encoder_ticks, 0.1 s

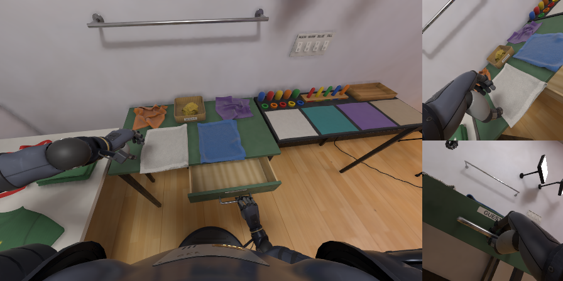R joints -8 31 -64 69 -126 -69 160, 332 -139 700, 80 33 -49, 50 8 86, 0, tips 16 43 122, 22 51 124, 4 44 122, -11 45 119, -26 55 108. L joints 107 87 -124 140 36 -49 64, 431 281 1012, 17 -3 -99, -97 17 -17, 45, tips 15 -17 124, 21 -76 125, 4 -77 125, -12 -76 121, -28 -79 109. Torso joints 753. Base. Head 0 52. Camera 126 1 1457, 61 0 -79, 0 -100 0
1956,2395,1325,2831,616,1263,3866,0,16,43,122,22,51,124,4,44,122,-11,45,119,-26,55,108,3264,3040,640,3643,2452,1486,2772,45,15,-17,124,21,-76,125,4,-77,125,-12,-76,121,-28,-79,109,753,0,0,2048,2048,2640

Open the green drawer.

1925,2409,1318,2845,611,1232,3858,0,20,68,110,19,34,115,5,41,120,-11,44,119,-25,52,108,3265,3042,640,3645,2451,1485,2772,45,15,-17,124,21,-76,125,4,-77,125,-13,-76,122,-28,-79,109,753,0,0,2048,2049,2639
